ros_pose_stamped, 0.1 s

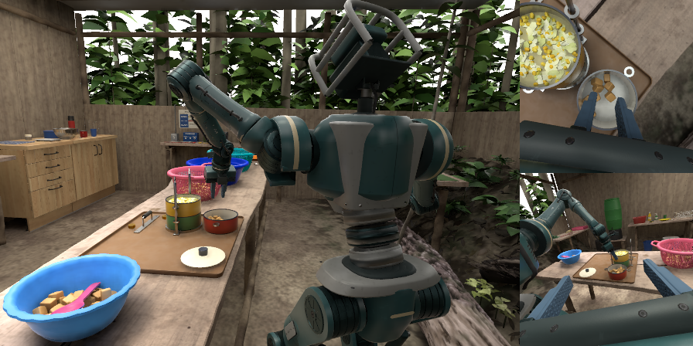R 411 -180 347, 2 100 -7, 100 -1 8, 110. L 457 325 146, 38 4 -93, 10 -99 0, 29. Base. Camera -646 476 459, 94 -27 -20, -27 -96 2
right_pose: {position: {x: 0.4107, y: -0.1796, z: 0.3467}, orientation: {x: -0.500, y: -0.534, z: -0.505, w: 0.458}}
right_gripper: {position: 0.1100}
left_pose: {position: {x: 0.4569, y: 0.3253, z: 0.1462}, orientation: {x: -0.980, y: -0.049, z: -0.192, w: 0.010}}
left_gripper: {position: 0.0292}
base: {forward: 0.0000, left: 0.0000, turn_left: 0.000}

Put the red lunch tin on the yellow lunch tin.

right_pose: {position: {x: 0.4108, y: -0.1796, z: 0.3465}, orientation: {x: -0.500, y: -0.534, z: -0.505, w: 0.458}}
left_pose: {position: {x: 0.4415, y: 0.2855, z: 0.1288}, orientation: {x: -0.970, y: -0.036, z: -0.241, w: 0.009}}
left_gripper: {position: 0.0257}
